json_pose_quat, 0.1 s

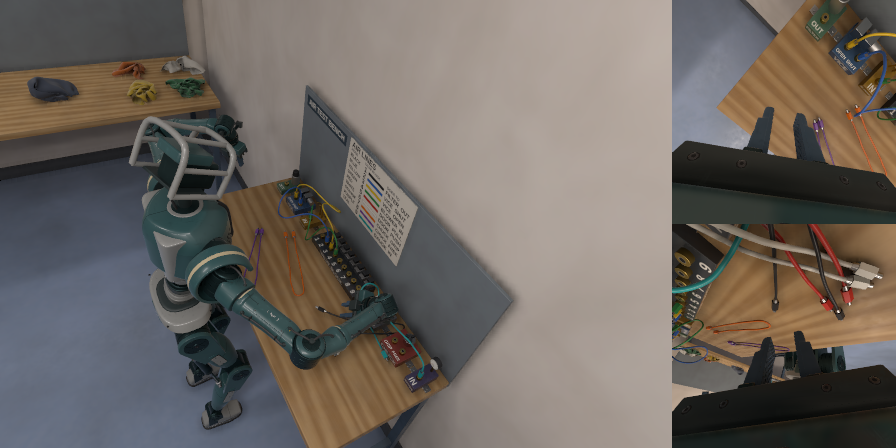R 426 -355 136, -24 58 -77, -57 -73 -37, 27. L 333 382 284, 25 14 -96, 47 -88 -1, 27. Base. Camera -140 -937 1344, 44 56 -70, 85 -51 13
{"right": {"position": [0.426, -0.355, 0.136], "rotation": [0.264, -0.907, 0.253, 0.208], "gripper": 0.027}, "left": {"position": [0.333, 0.382, 0.284], "rotation": [0.038, -0.960, -0.239, -0.138], "gripper": 0.027}, "base": [0.000, 0.000, 0.000]}

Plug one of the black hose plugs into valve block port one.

{"right": {"position": [0.437, -0.333, 0.105], "rotation": [0.225, -0.858, 0.362, 0.287]}}
